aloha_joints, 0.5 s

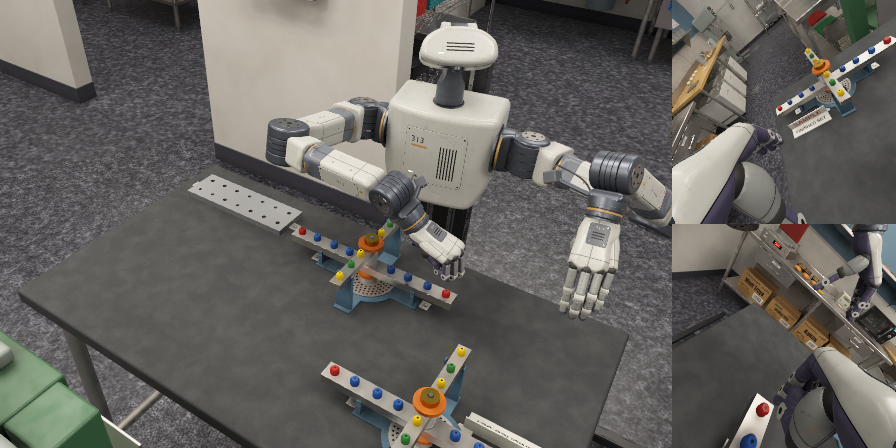R joints 104 13 -91 85 116 -48 -18, 512 150 111, 2 17 -99, 8 98 17, 0, tips 21 44 81, 17 48 125, 6 44 74, -10 40 66, -22 39 60. L joints 96 64 -58 95 78 -94 27, 557 383 212, 0 0 -100, -100 0 0, 96, tips 15 12 123, 21 -106 124, 4 -106 125, -13 -107 122, -28 -104 102. Torso joints 546. Base. Camera 1465 308 971, -73 -32 -61, -41 91 2
[1.676, 1.124, -1.017, 1.663, 1.353, -1.647, 0.467, 1.00, 0.015, 0.012, 0.123, 0.021, -0.106, 0.124, 0.004, -0.106, 0.125, -0.013, -0.107, 0.122, -0.028, -0.104, 0.102, 1.811, 0.231, -1.597, 1.482, 2.025, -0.832, -0.317, 0.00, 0.021, 0.044, 0.081, 0.017, 0.048, 0.125, 0.006, 0.044, 0.074, -0.010, 0.040, 0.066, -0.022, 0.039, 0.060, 0.546, 0.000, 0.000, 0.000]

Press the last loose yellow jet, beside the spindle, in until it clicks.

[1.673, 1.126, -1.017, 1.666, 1.352, -1.645, 0.468, 1.00, 0.015, 0.012, 0.123, 0.021, -0.106, 0.124, 0.004, -0.106, 0.125, -0.013, -0.107, 0.122, -0.028, -0.104, 0.102, 1.820, 0.244, -1.586, 1.486, 2.033, -0.851, -0.319, 0.00, 0.021, 0.044, 0.081, 0.017, 0.047, 0.125, 0.006, 0.044, 0.074, -0.010, 0.040, 0.067, -0.022, 0.039, 0.060, 0.547, 0.000, 0.000, 0.000]
